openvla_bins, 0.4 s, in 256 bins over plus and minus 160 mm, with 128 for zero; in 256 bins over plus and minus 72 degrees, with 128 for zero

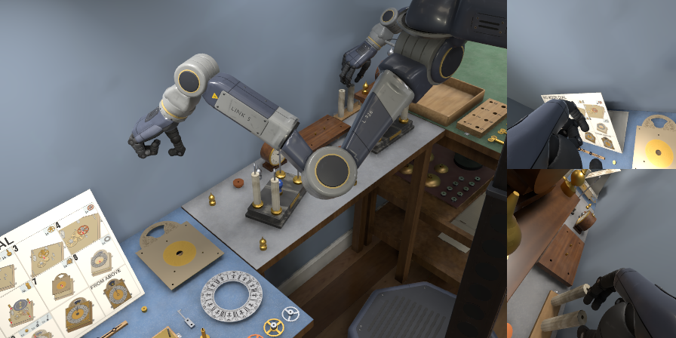R 343 -306 1815, -14 65 75, -85 31 -43, 28, tips 15 25 124, 24 68 125, 7 68 125, -10 40 66, -22 39 59. L -201 -27 1122, 6 77 64, 99 3 -13, 25, tips 16 -19 107, 16 -74 108, 6 -43 74, -10 -40 66, -21 -39 60. Base. Camera 1889, -7 -77 -63

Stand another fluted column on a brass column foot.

128 136 134 128 128 128 76 128 128 128 128 128 128 128 128 128 128 128 128 128 128 128 128 128 128 128 128 128 67 128 128 128 128 128 128 128 128 128 128 128 128 128 128 128 128 128 128
